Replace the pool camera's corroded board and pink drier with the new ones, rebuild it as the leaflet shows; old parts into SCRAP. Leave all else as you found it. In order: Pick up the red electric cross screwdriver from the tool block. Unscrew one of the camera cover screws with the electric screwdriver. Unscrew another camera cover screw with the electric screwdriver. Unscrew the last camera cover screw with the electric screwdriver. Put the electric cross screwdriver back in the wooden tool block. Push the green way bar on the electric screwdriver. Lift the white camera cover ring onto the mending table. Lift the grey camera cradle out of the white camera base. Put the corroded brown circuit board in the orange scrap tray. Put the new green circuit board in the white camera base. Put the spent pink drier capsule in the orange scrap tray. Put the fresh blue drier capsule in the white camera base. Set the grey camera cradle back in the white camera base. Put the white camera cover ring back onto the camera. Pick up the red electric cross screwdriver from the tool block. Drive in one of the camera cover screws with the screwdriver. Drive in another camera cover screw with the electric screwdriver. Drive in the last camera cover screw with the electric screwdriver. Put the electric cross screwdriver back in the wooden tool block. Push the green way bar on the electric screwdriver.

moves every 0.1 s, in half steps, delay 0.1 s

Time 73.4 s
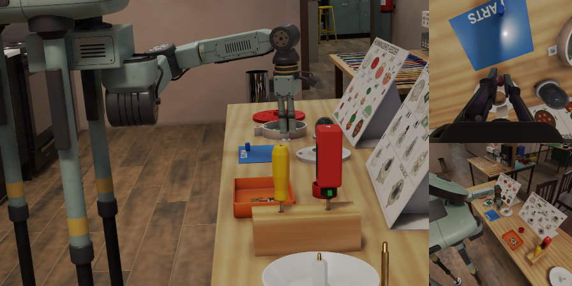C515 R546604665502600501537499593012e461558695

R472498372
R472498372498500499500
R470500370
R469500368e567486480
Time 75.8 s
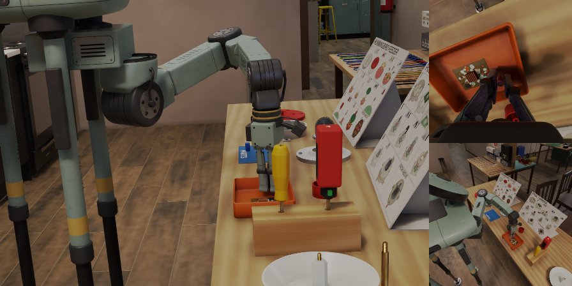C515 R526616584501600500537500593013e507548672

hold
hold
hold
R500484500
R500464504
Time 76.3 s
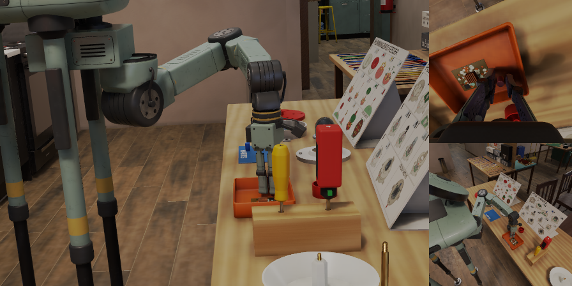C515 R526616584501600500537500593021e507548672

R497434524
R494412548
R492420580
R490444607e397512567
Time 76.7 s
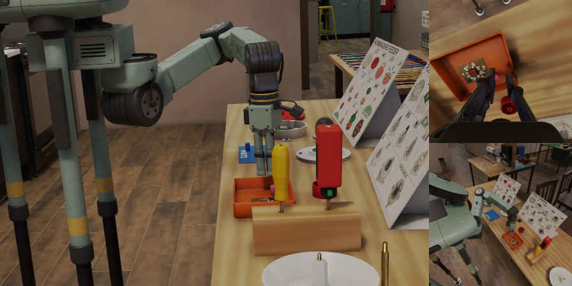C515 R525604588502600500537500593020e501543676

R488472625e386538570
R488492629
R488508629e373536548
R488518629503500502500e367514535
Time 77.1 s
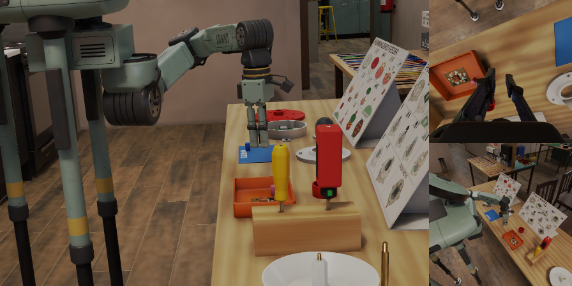C515 R523596612502600499537500593021e477549690

R487524631e371518526
R488526629e382512511
R488528629e387506503
R488528629502500501500e402514498
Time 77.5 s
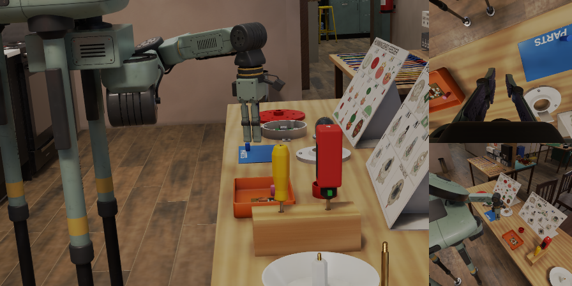C515 R520600639501600500537500593021e451554696

R487528626e423524495
R489528627e435532495
R489526620502500501500
R489524604
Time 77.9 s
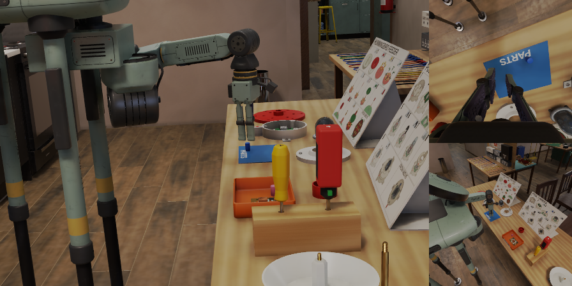C515 R517606665500600499537500593020e433558695

R494516567
R499506525
hold
hold
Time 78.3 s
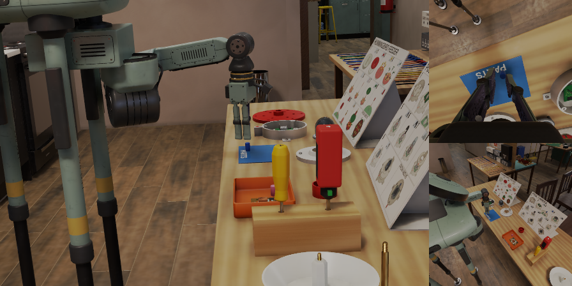C515 R516609680500600499537500593020e428561694

hold
R500512504
R500524507
R500534507
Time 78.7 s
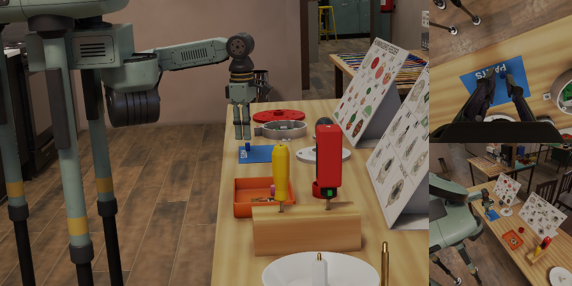C515 R516610680500600500537500593021e428562694

R501534503
R500522500
R500508500
hold
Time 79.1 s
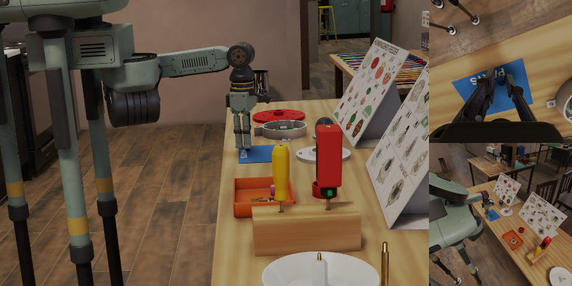C515 R516616680500600500537500593020e427565694

R500500500500502500486
hold
R500500500500500500500
hold
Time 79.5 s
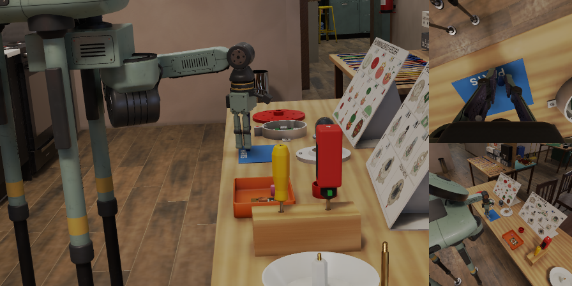C515 R516616680500600500538500593014e427565694

hold
hold
hold
hold
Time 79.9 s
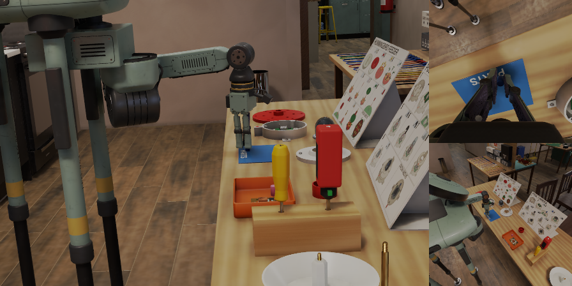C515 R516616681500600500537500593012e427565694

hold
hold
R500494500
R505486503
R528468527
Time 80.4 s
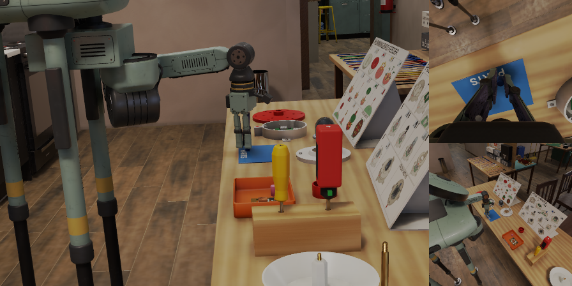C515 R516616681500600500537500593012e427565694

R553454554
R576456575
R587466587
R593476593
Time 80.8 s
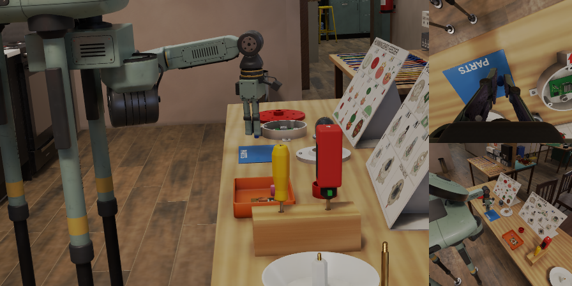C515 R525608690500600499537501593012e436560696

R595482597
R594490594
R594496594
R584512585
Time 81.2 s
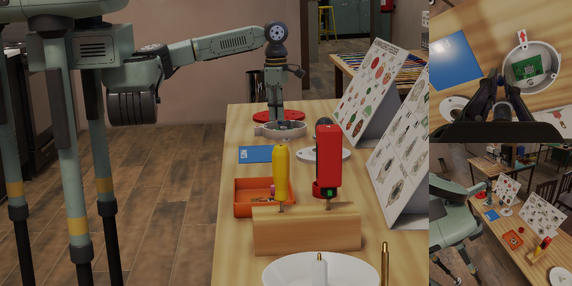C515 R545604710499600499537502593012e457557696

R570528572
R544542546
R517544518
R502530504
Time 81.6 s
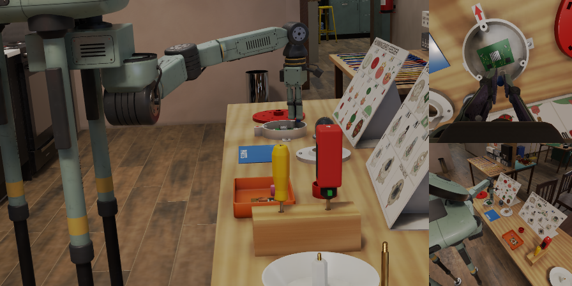C515 R559609724499600499537501593012e476559692

hold
hold
hold
R498506499
R497512501
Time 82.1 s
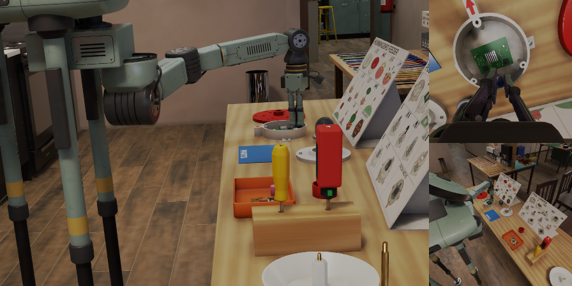C515 R559612725500600500537500593012e475561693

R497514501
R500510500
R500506500
hold
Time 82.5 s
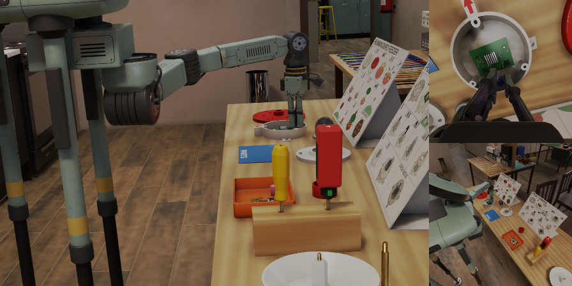C515 R559615725500600500537500593012e474562693

hold
hold
R500506500
R500510500
R500510500
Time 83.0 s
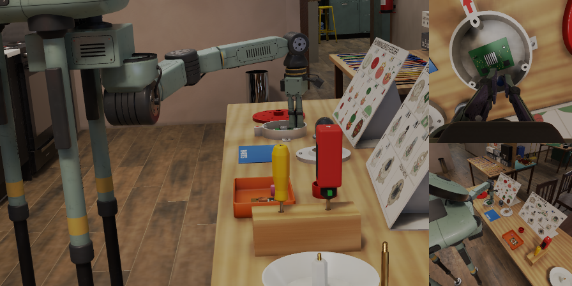C515 R559615725500600500537500593012e474562693

hold
hold
R500502500
R500500500500500500510
R500500500500500500508
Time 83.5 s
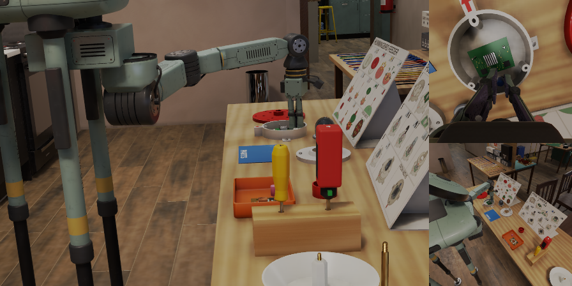C515 R559616725500600500537500593012e474562693

hold
hold
R500496500
R500484500
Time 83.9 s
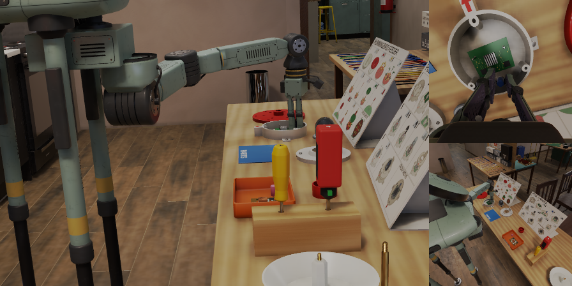C515 R559616725500600500537500593020e474562693

R503466495500498500540
R514442473500490500540
R529422450500480500540
R542420429500476500540
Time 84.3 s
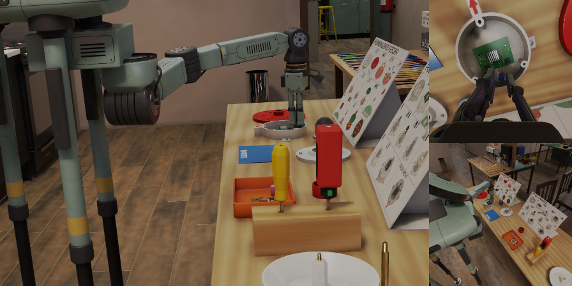C515 R560610723500600500535500594024e475559692

R547432421500474500540
R550452413499474502540
R552474410499474502537
R541514427500478500500
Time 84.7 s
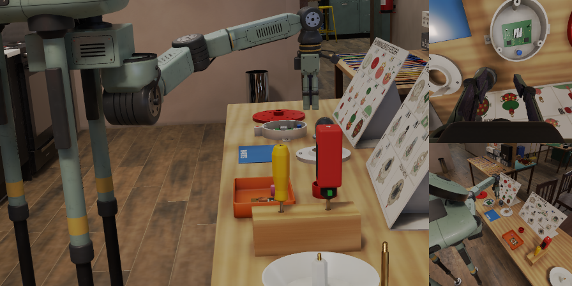C515 R569595707500600501517499599058e482551689

R526544455500482500500e518528497
R513540480
R505516492498496499500
hold
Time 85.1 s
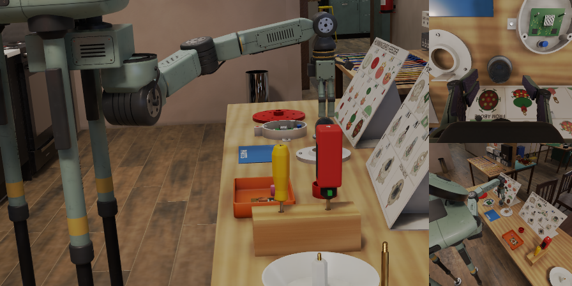C515 R576600696499600500504500600086e487554687

hold
hold
hold
R500528500
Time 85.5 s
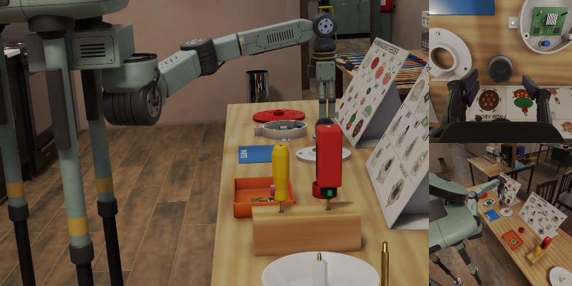C515 R576600696500600500504500600086e487555687

R499556502
R501572503
R500572500
R500558500
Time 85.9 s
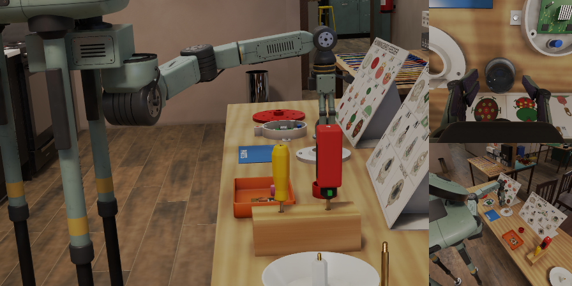C515 R576611696500600500504500600086e486559688

R499540502
R500518500
hold
R500500500
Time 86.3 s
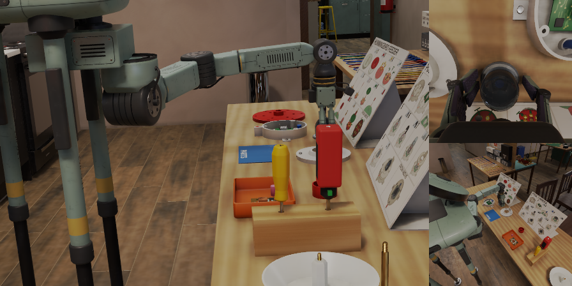C515 R576619696500600500504500600086e486563689

R500500500500500500476
hold
R500500500
hold
hold
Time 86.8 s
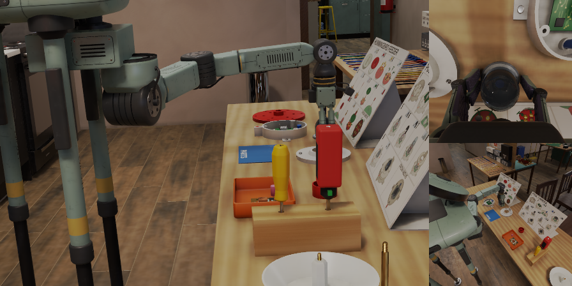C515 R576619696500600500504500600075e486563689

hold
hold
hold
hold
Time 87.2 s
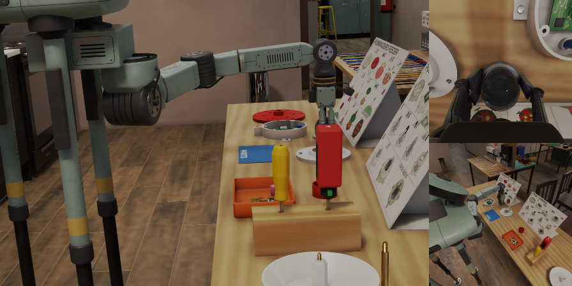C515 R576619696500600500504500600072e486563689

hold
R500494500
R498484503
R485456517
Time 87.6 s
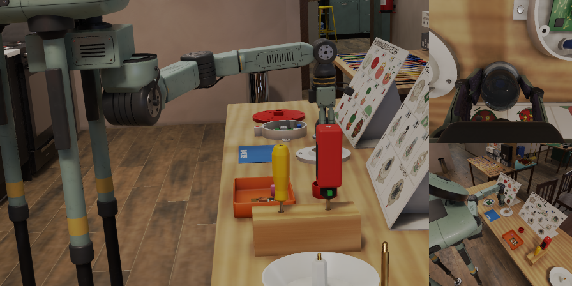C515 R576618696500600500504500600071e486563689

R468434532
R446434556
R432456575
R420476587
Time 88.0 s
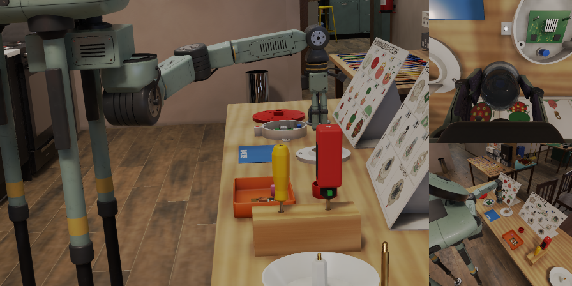C515 R569607702500600500504500600071e480558690

R420492587
R429512576
R442528563
R464530539502498501500
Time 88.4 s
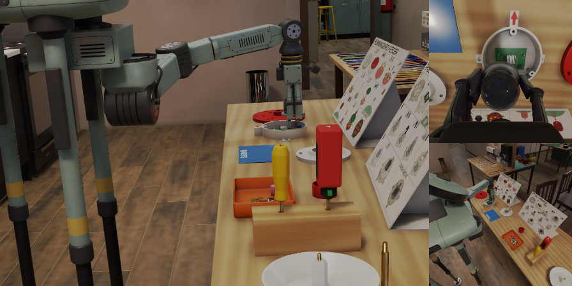C515 R553605720500600500504500600071e468557694

R487520513
R499510502
hold
hold
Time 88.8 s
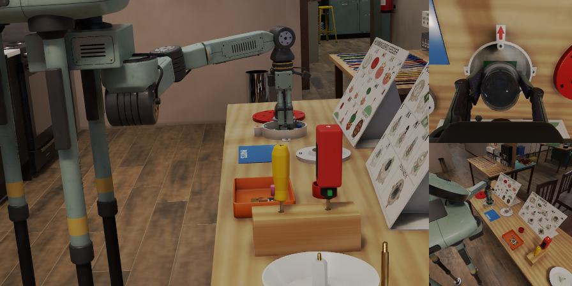C515 R549610725500600501503499600071e464559695

hold
R501504498
R499508497500502500500
R499512497
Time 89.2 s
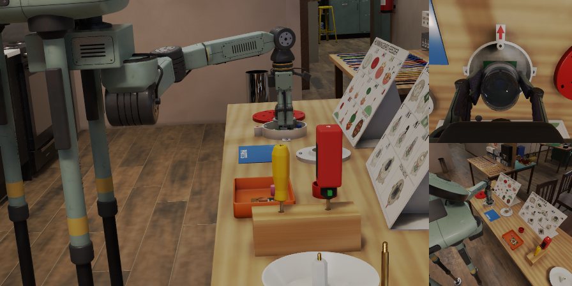C515 R549611725500600501503499600071e464560695

R500510500
hold
R500502500
hold
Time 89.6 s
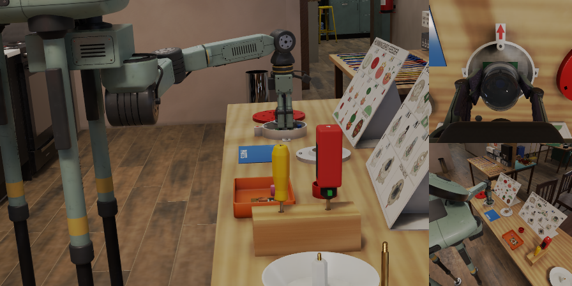C515 R549613724500600501504499600071e464561695

hold
R500508500
R500518500
R500520500
R500514500
R500508500
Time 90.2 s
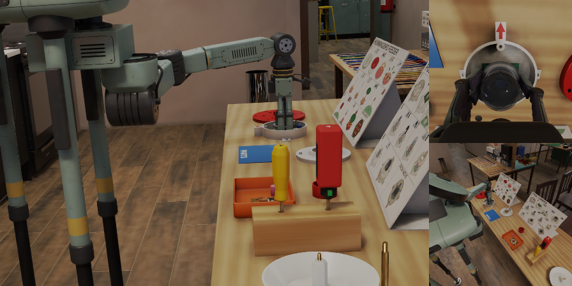C515 R549615724500600501504499600071e463562695

hold
R500506500500500500500
hold
hold
R500502500
R500500500500500500514
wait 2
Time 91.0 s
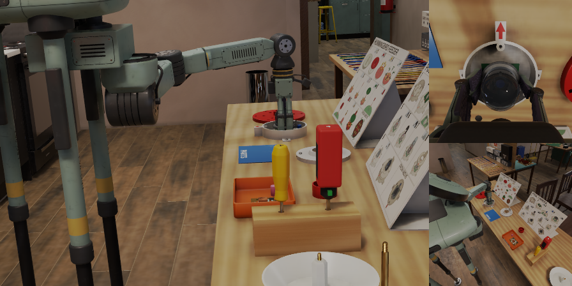C515 R549616724500600500504500600072e463562695

hold
hold
hold
R500494500
